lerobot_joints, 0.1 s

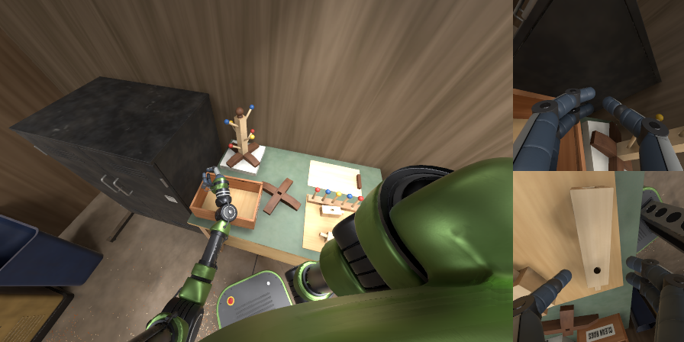R joints 92 -12 118 34 -96 145, 146 -491 94, 11 34 -93, -73 66 16, 70, tips 0 -44 146, 12 43 147, -12 43 147. L joints -36 3 88 -123 -31 -105, 637 16 219, 92 31 -23, 37 -59 72, 10, tips 0 14 145, 12 -13 147, -12 -13 147. Torso joints 665. Camera 101 -28 882, 56 -21 -80, -36 -93 0
{"right_j1.pos": 92.2, "right_j2.pos": -11.8, "right_j3.pos": 118.5, "right_j4.pos": 34.5, "right_j5.pos": -95.6, "right_j6.pos": 145.0, "right_grip.pos": 56, "right_thumb_x.pos": 0.0, "right_thumb_y.pos": -44.1, "right_thumb_z.pos": 145.8, "right_index_x.pos": 11.5, "right_index_y.pos": 43.3, "right_index_z.pos": 146.5, "right_middle_x.pos": -11.5, "right_middle_y.pos": 43.2, "right_middle_z.pos": 146.6, "left_j1.pos": -35.6, "left_j2.pos": 2.5, "left_j3.pos": 88.0, "left_j4.pos": -122.7, "left_j5.pos": -31.2, "left_j6.pos": -104.7, "left_grip.pos": 8, "left_thumb_x.pos": 0.0, "left_thumb_y.pos": 14.0, "left_thumb_z.pos": 145.1, "left_index_x.pos": 11.5, "left_index_y.pos": -12.9, "left_index_z.pos": 146.8, "left_middle_x.pos": -11.5, "left_middle_y.pos": -12.9, "left_middle_z.pos": 146.8, "t1.pos": 664.6}

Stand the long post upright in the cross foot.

{"right_j1.pos": 92.1, "right_j2.pos": -12.1, "right_j3.pos": 118.1, "right_j4.pos": 34.4, "right_j5.pos": -95.0, "right_j6.pos": 144.7, "right_grip.pos": 55, "right_thumb_x.pos": 0.0, "right_thumb_y.pos": -44.7, "right_thumb_z.pos": 145.7, "right_index_x.pos": 11.5, "right_index_y.pos": 42.9, "right_index_z.pos": 146.5, "right_middle_x.pos": -11.5, "right_middle_y.pos": 42.7, "right_middle_z.pos": 147.0, "left_j1.pos": -35.6, "left_j2.pos": 2.5, "left_j3.pos": 88.0, "left_j4.pos": -122.7, "left_j5.pos": -31.2, "left_j6.pos": -104.7, "left_grip.pos": 8, "left_thumb_x.pos": 0.0, "left_thumb_y.pos": 14.2, "left_thumb_z.pos": 145.2, "left_index_x.pos": 11.5, "left_index_y.pos": -12.8, "left_index_z.pos": 146.2, "left_middle_x.pos": -11.5, "left_middle_y.pos": -12.8, "left_middle_z.pos": 146.2, "t1.pos": 664.6}
